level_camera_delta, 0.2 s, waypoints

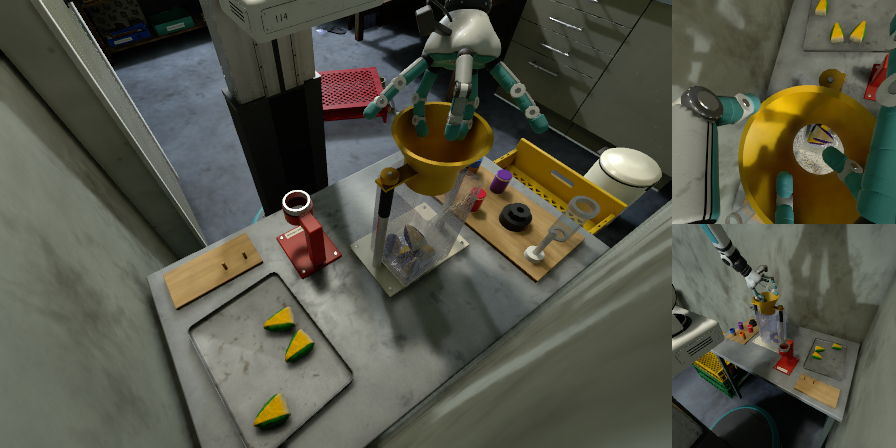R 154 310 392, -10 79 -61, 13 62 78, 81, tips 0 -48 147, 112 -36 129, 28 40 146, -28 40 146, -113 -36 129. Camera 673, -3 81 58, 100 3 0

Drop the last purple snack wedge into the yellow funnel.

R500500501500500500518t500489500i500500500m506508501r494507501l500500500
